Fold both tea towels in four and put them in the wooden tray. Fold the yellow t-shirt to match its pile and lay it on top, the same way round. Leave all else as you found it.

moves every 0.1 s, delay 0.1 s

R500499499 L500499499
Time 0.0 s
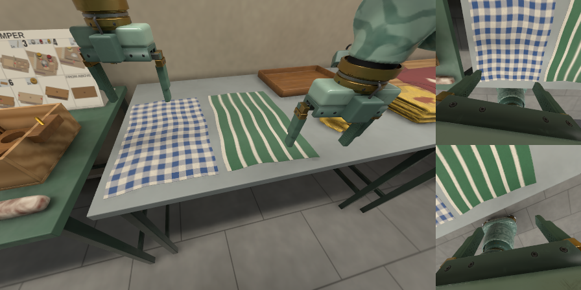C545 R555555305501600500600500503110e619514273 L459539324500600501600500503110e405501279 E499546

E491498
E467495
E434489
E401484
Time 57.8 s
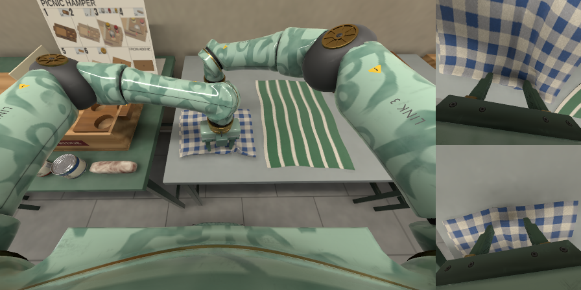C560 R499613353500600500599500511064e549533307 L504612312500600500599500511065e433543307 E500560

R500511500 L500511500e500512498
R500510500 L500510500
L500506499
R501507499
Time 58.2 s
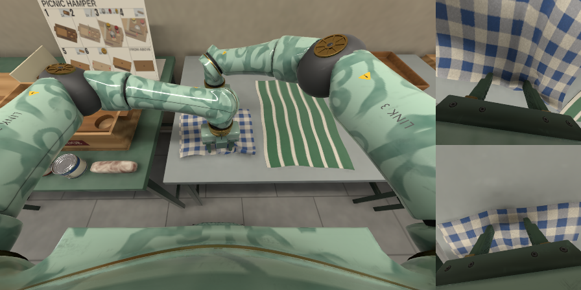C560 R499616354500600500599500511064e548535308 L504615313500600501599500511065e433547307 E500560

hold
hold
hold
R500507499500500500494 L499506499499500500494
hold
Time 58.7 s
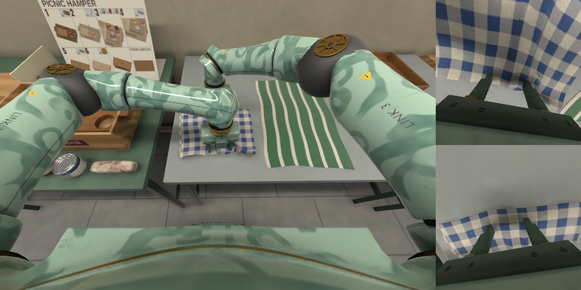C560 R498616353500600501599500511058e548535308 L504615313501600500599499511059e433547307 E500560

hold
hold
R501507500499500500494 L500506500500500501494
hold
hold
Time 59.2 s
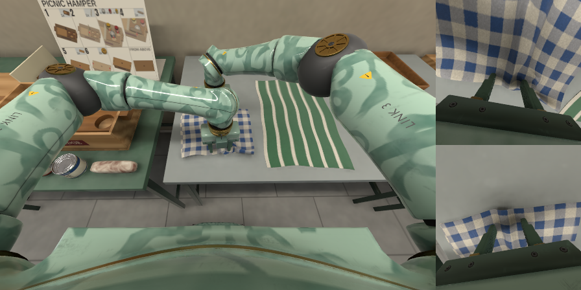C560 R498616353500600500599500511052e548535308 L504615313500600501599500511053e433547307 E500560

hold
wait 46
R501507499500500500494 L499506500499500500494
hold
hold
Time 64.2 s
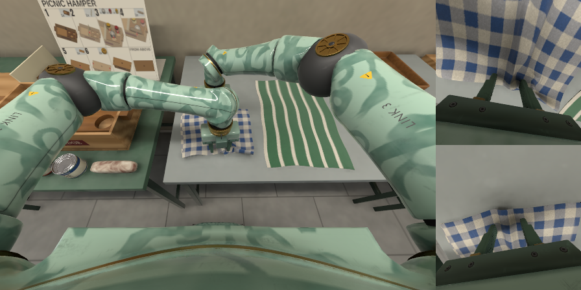C560 R499616353500600501599500511047e549535308 L504615313501600500599499511047e433547307 E500560

L499506500500500501497
R501507500499500500494 L499506500500500501494
hold
L499506500500500500497
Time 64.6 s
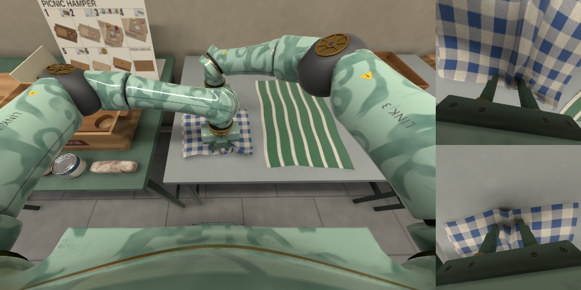C560 R499616353500600500599500511041e548535308 L504615313500600500599500511042e433547307 E500560

hold
R500506500499499500494 L499506500500500501496
hold
R500506499500500500500
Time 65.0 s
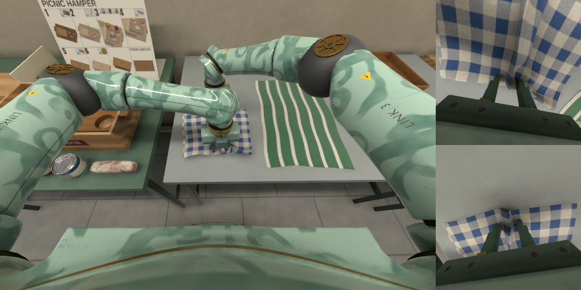C560 R499616353500600500599500511035e548535308 L504615313501600501599499511035e433547307 E500560

hold
R500506500499500500494 L499505499499500501494
hold
hold
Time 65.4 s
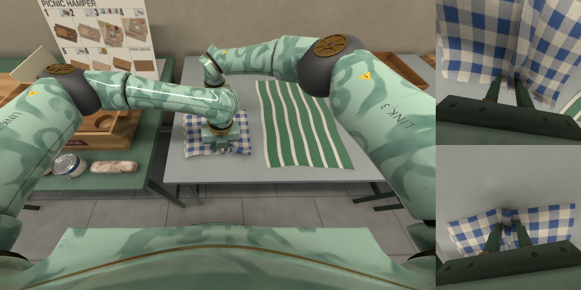C560 R498616353500600500599500511029e548535308 L504615313500600500599500511030e433547307 E500560

L499505500500500500500
R501506499500500500494 L499505500500500500494
hold
hold
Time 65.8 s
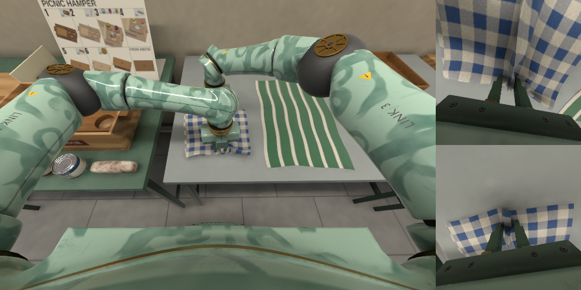C560 R499616353500600500599500511024e548535308 L504615313501600500599499511024e433547307 E500560

hold
R500506500500500500494 L499505500500500501494
hold
hold
hold
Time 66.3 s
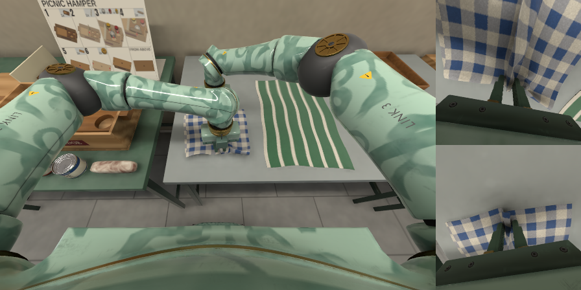C560 R499616353500600501599500511018e548535308 L504615313501600500599499511019e433547307 E500560

R500506499499500500493 L499505500500500501493
hold
hold
hold
R500506499500500500496 L499505500500500500494
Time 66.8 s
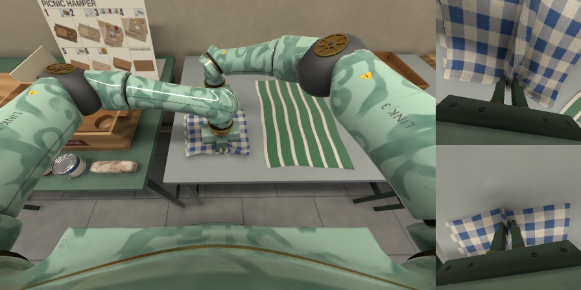C560 R499616353500600500599500511012e548535308 L504615313500600500599500511014e433546307 E500560

hold
R500506500
hold
R500506500499500500495 L499505499499500501495
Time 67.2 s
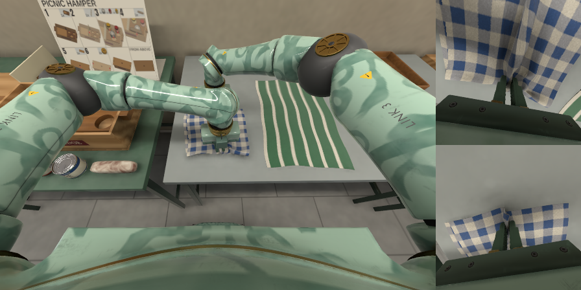C560 R499616353500600501599500511007e548535308 L504615313501600501599499511011e433547307 E500560

hold
L499505500500500500495
L499505500500500500495
hold
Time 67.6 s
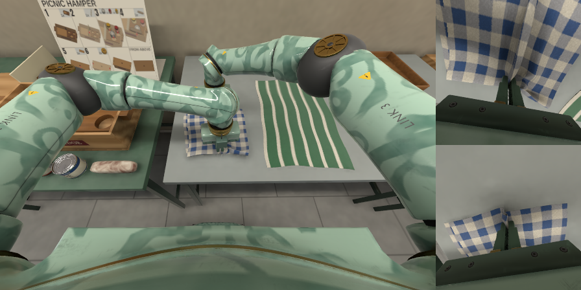C560 R499616353500600500599500510003e548535308 L504615313501600500599499511005e433546307 E500560

hold
hold
L499505499500500500490
hold
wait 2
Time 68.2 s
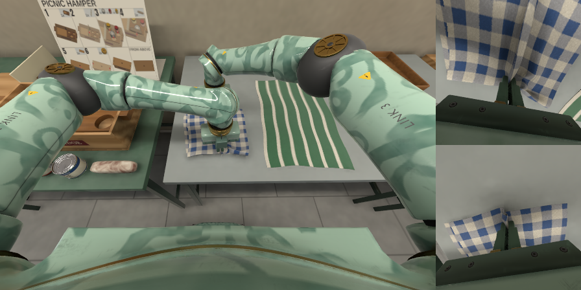C560 R499616353500600500599500510003e548535308 L504615313501600501599499511004e433546307 E500560

hold
R500498500 L499498499
R500489500 L499490499
R500477500 L500478499
R500469499 L501469499
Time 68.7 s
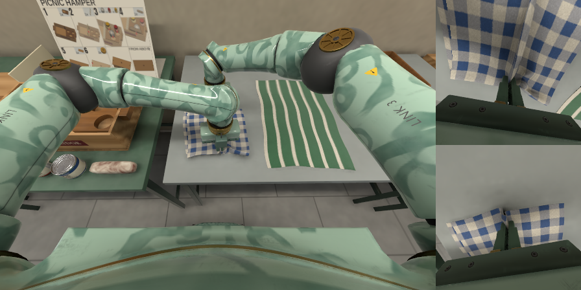C560 R499611352500600500599500511003e549531307 L504610312501600501599499511004e432542306 E500560

R500467499 L500468499
R500467500 L500469500499500501500
R501466501500501500500 L500466500499501501500
R501465500500503500500 L499465500500503500500
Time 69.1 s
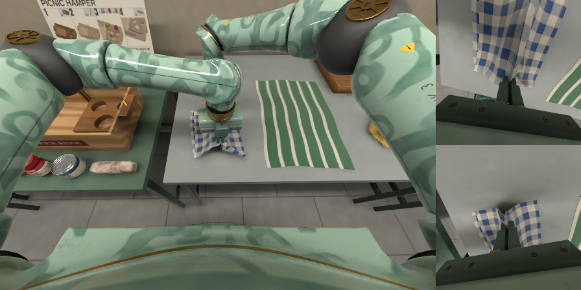C560 R499598353500600500599500510003e551524307 L504598312500600500599500511004e432535307 E500560

R502465501500504500500 L497465501500504500500
R503468502500504500500 L496468501500505500500e496483498
R505475503500507501500 L496475503500508501500
R505483503500511502500 L495483504500511502500
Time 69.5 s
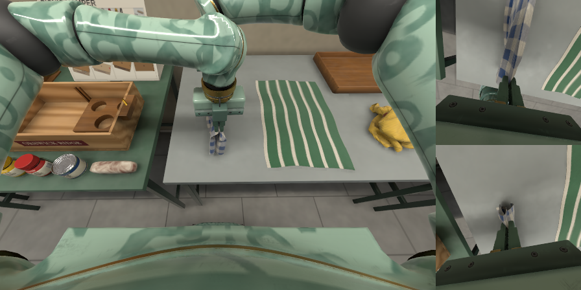C560 R500583354500600500600500502003e553514306 L502582313500600500600500502004e430523306 E500560

R507487503500514502500 L492488505500514503500
R509489504501515503500 L489490507501515503500
R511491504501516503500 L487491508501516503500
R513492504500517503500 L487492509501517503500
